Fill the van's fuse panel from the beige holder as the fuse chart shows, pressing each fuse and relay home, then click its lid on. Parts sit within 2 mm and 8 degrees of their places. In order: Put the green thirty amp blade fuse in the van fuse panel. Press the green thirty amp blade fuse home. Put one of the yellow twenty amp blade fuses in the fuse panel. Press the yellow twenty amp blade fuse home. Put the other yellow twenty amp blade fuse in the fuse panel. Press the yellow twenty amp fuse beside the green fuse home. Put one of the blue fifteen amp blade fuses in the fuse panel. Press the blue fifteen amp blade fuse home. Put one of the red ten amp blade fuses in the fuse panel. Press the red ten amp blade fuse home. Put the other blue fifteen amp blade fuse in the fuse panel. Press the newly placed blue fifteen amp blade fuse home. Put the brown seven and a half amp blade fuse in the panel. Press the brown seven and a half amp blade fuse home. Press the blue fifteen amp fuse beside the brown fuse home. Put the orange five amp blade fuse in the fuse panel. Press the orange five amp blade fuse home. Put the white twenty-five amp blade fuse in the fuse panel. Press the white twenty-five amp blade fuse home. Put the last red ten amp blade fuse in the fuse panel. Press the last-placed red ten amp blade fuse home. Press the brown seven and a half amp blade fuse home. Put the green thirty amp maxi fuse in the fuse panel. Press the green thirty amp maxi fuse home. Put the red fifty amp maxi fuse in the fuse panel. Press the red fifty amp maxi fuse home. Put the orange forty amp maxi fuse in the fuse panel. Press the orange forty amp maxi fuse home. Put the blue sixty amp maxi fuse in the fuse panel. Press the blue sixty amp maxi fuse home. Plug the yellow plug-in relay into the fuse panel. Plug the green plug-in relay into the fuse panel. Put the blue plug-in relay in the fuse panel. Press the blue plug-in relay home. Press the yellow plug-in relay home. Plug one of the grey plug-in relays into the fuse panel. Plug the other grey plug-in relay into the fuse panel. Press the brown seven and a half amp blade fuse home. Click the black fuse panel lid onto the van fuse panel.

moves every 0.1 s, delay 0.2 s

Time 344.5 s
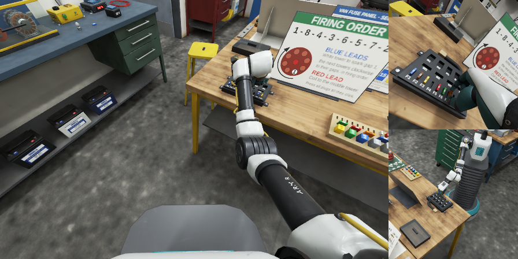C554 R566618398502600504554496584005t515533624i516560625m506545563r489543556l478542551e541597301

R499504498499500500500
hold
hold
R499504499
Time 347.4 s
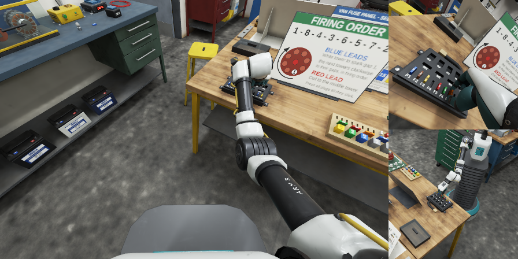C554 R566619398503600504554496584004t515534624i516561625m506545563r490543556l478542551e541598301

hold
hold
R499501498
R498502498
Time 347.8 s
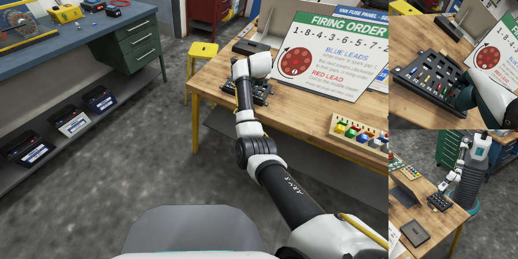C554 R566619398502600503554496584004t515534624i516561625m506545563r490543556l478542551e540597300

R498504498
R498506498
R498507497
R498508497
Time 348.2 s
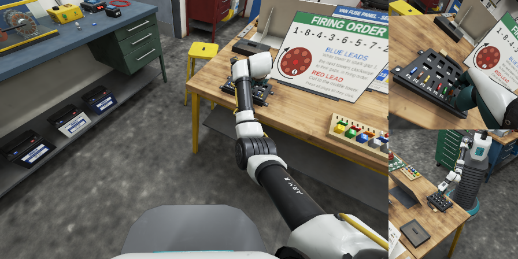C554 R566619398503600504554496584004t515534624i516561625m506545563r490543556l478542551e540598300

hold
hold
R498508498
hold
R497509498
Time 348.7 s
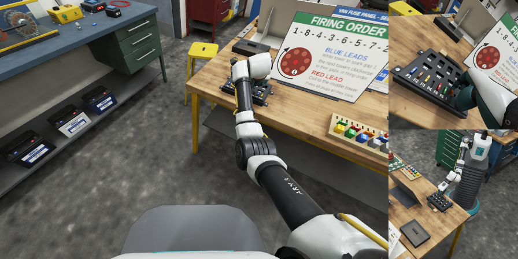C554 R566620398503600504554495584004t515534623i516561625m506545563r490543556l478542551e540598300

hold
hold
hold
R498506497
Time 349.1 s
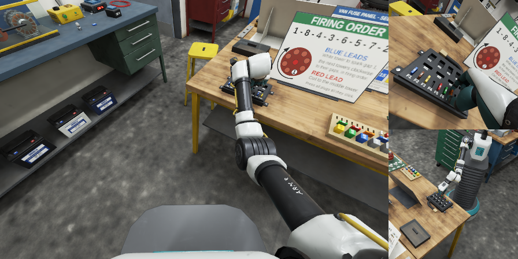C554 R566620398503600504554495584004t515534623i516561625m506545563r490543556l478542551e540598301

R499504498
R499501498
R499499498
hold
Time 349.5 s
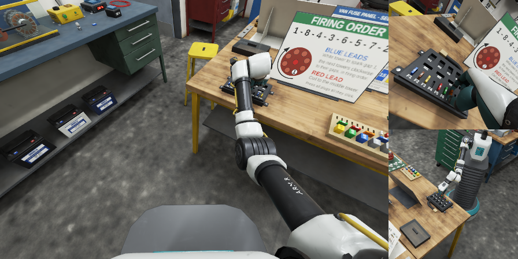C554 R566619398503600504554495584004t515534623i516561625m506545563r490543556l478542551e540598301

hold
Rt502520493i504479492
Rt500499500i500499500
Rt500498500i499502500
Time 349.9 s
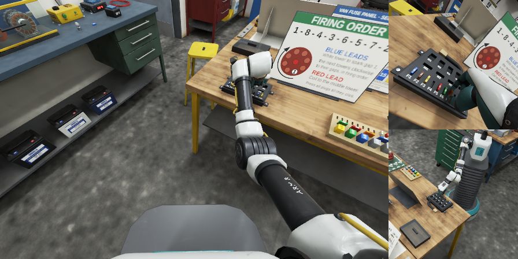C554 R566619398502600503554496584004t515534623i516561625m506545563r490543556l478542551e540597300

Rt499496500i498504500
Rt499496500i499503500
R499498499t500497500
Rt500497500
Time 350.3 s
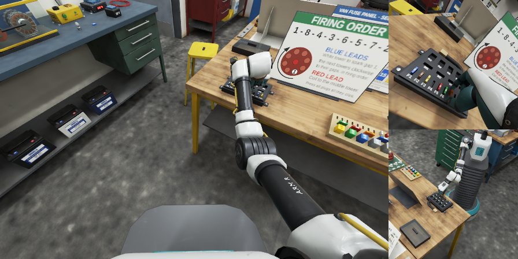C554 R566620397502600503554496584009t515531624i516565626m506545563r490543556l478542551e540598300

Rt500497500
R499497499
R499494499
R499491499t500499500m500500502r500499501l500499501
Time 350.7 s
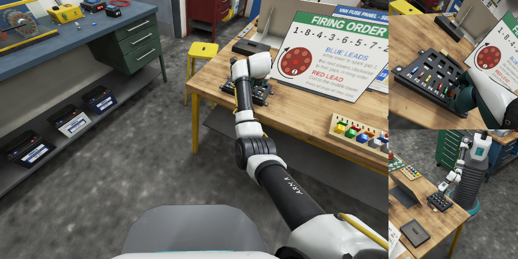C554 R566620397502600503554496584013t515527624i515566626m506545563r490543556l478542551e540598300

R500488499502500499500m500501504r500500503
R500489499t500500501m500499505r500499504l501498505
R499492499m500498507r500497505l500499504
R499495499r500498506l500499503
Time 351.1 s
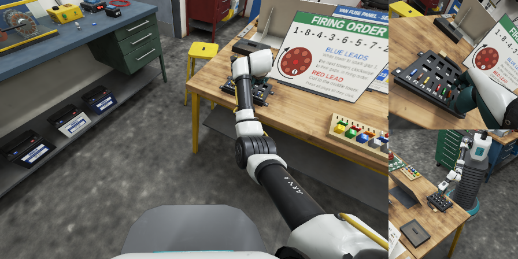C554 R566616397503600504554495584014t515526624i515566626m506545567r490543559l478540553e540597300

Rm500500505r500500503l501499504
Rm500500502r500501503l501499504
Rt500505500i500494500m500500502r500499503
Rr500499502
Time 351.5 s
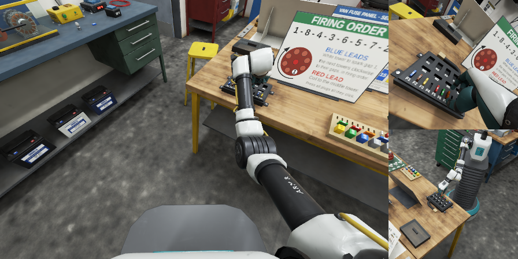C554 R566615398503600504554495584013t515527624i515566626m506543573r490541564l479539557e540597301

Rt500505500i501493500
Rt500505500i501494500
Rt500505500
Rt500505500
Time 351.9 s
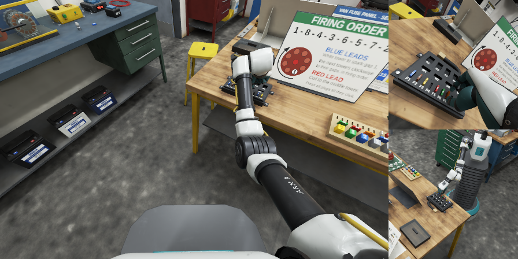C554 R566615398503600504554495584004t515532625i516560626m506543574r490540566l479539559e540597301

Rt500504499i500494498
Rt500502500i500499500
hold
hold
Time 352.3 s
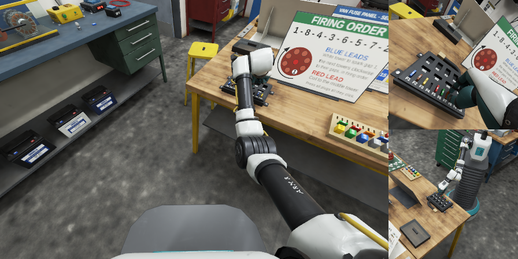C554 R566615398503600504554495584000t515538624i516555626m506543574r490540566l479539559e540597301

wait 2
R499500499
R499501499
R499504498
R499505498
R499507498
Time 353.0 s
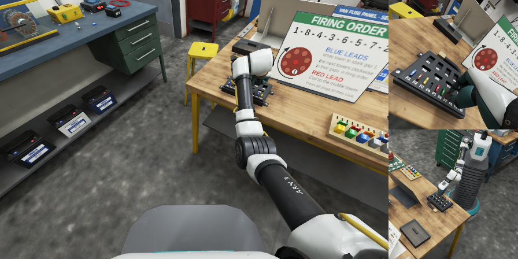C554 R566616398503600505554495584000t515538625i516556626m506543574r490540566l479539559e540597300

R499510498i500500499
R499512498
R499515497
hold
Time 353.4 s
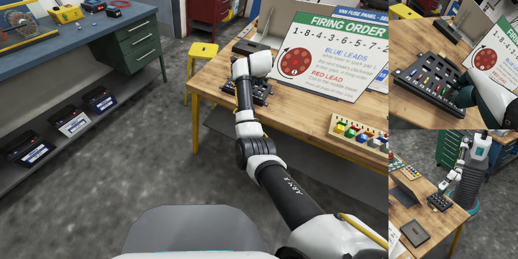C554 R566617398503600506554493584000t515538624i516556625m506543574r490540566l479539559e540598301

hold
Rt501506498i501496498
R499514498t501514495i502488495m500500497r500500497l500501498
Rt502522491i503480491l501500497
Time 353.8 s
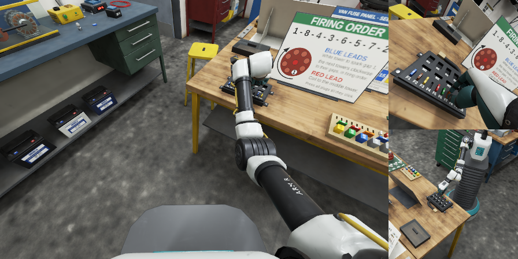C554 R566617398503600506554493584000t515538624i516556625m506543574r490540566l479539559e541598301

Rt504530485i506471485m500500497r500500497l501501497
R499514498t504534481i505467480m500500497r500500497l501501498
Rt503533482i501468481m500500497l501501498
R498514497t505530484i504471484m500500497r500500497l500500498
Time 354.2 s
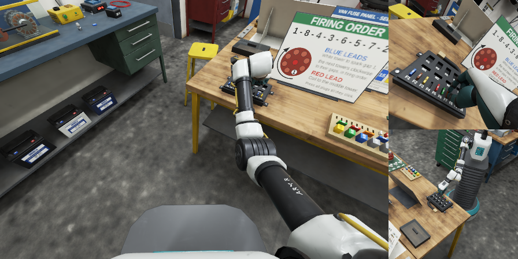C554 R566617398503600506554493584000t515540624i519556625m506543571r490540563l479540556e541598301

Rt505526487i504474487m500500497l500500498
R498511498t504522490i503477489m500500497r500501497l500500498
R499511499t504519492i503480491m500500497l500501498
R500511500t504517494i502483493m500500497r500501498l500501498
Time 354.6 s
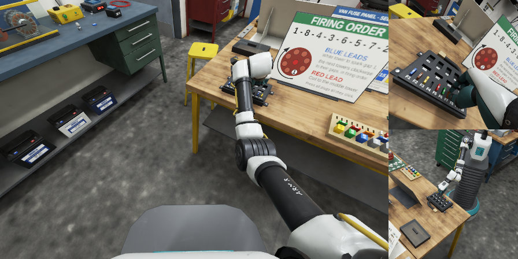C554 R566618398504600506554493584000t513541623i517556625m506544566r490540559l479540553e540599300

Rt504515495i502485494m500501498r500501498
Rt504514495i502486495l500501499
R499512498t504512495i502488495m500501499r500501499
Rt503511496i501489496r499501499
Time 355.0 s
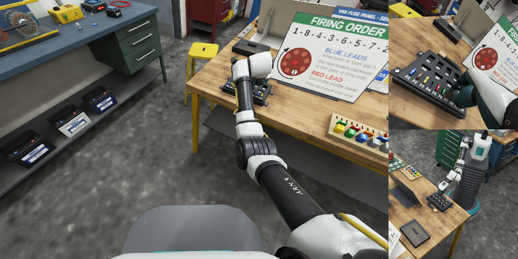C554 R567618399503600506554494584000t513540624i516555625m507544563r490542557l478541551e541598301

Rt504510497i502491497
R498512498t504514495i502487495
Rt504518493i503483493
Rt504517494i503484493
Rt504516494r500501500
Rt504515494i502485494
R498509499t503514495i501486494
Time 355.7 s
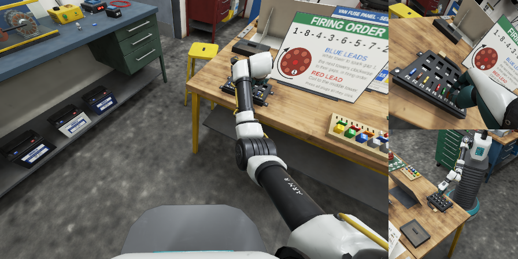C554 R567618398503600506554493584000t513540624i516555625m507545563r489542556l478542551e541598301

R498505499
R499501500t504507497i502492496m500500502r500499502l500499501
R499495500t503496500i500503500m500500504r500499503l501499502
R499485500t502488501i499511501m500497508r500498508l501498507
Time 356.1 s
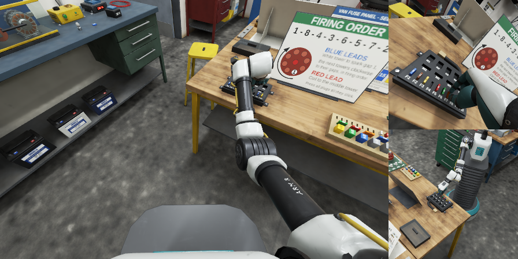C554 R566618398503600505554494584000t513540624i516556625m507545563r490543556l478542551e541598301

R500475498t501486501i498514501m500499509r500498507
R510469492t500490501i499509501
R524471485r500500502l500499502
R538476479r500500502l500500501
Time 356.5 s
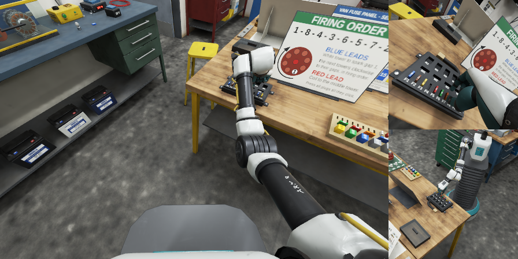C554 R566613398503600504554495584008t515530624i516564625m507543571r490541563l479540557e540596301

R545483476m500500501l500500501
R548489474
R549491474499501500500
R547492474
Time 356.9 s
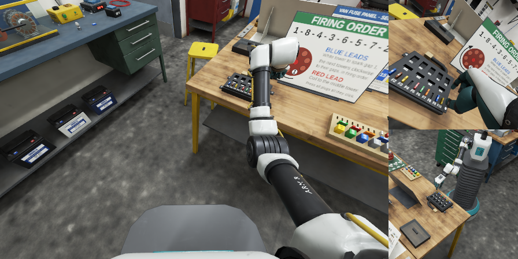C554 R580604391503600505554494584015t515526625i515568626m507544574r490540566l478539559e550597300

R548493474
R548495474499500501500
R549496474499501501500
R548497474
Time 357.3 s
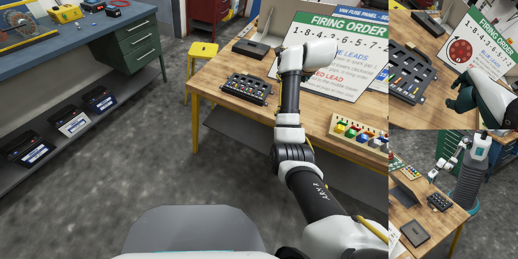C554 R602602380503600504555495584015t515526625i515568626m507544574r490540566l478539559e572599292

R548497473499501500500
R548498473
R549499474
R548500474500501501500
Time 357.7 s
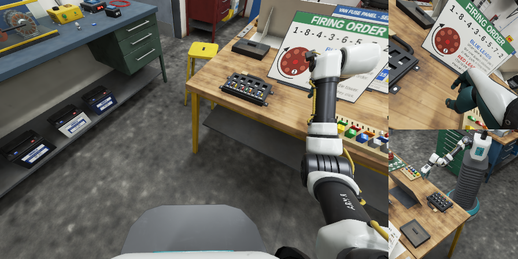C554 R621601369502600502555497583015t515526625i515568626m507544574r490540566l478539559e590596282

R549500474
R548501474499501500500
R548502474499501500500
R547504474
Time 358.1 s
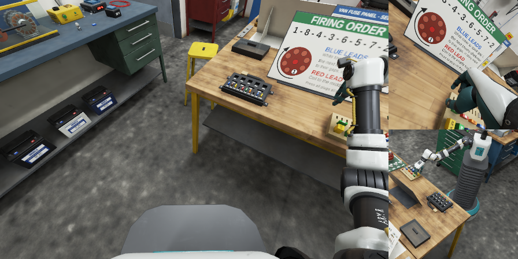C554 R641602360501600502556498583015t515526625i515568626m507544574r490540566l478539559e604589269

R548504474500501500500
R547506474
R547507474
R543508476
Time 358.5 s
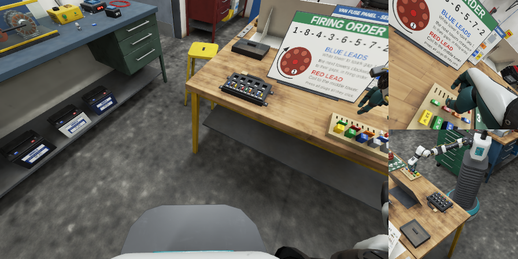C554 R659604351501600501557499582015t515526625i515568626m507544574r490540566l478539559e611583262

R538509479
R531509482
R523509486499501500500
R515509490
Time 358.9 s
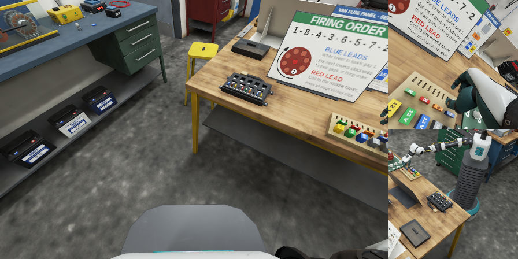C554 R678608341500600501557499582015t515526625i515568626m507544574r490540566l478539559e615577259

R508508493
R502504496
R499500498
hold
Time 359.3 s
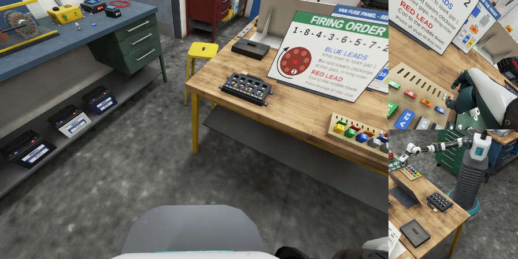C554 R685612338500600500558500582015t515526625i515568626m507544574r490540566l478539559e614576262

hold
hold
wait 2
R497497497
hold
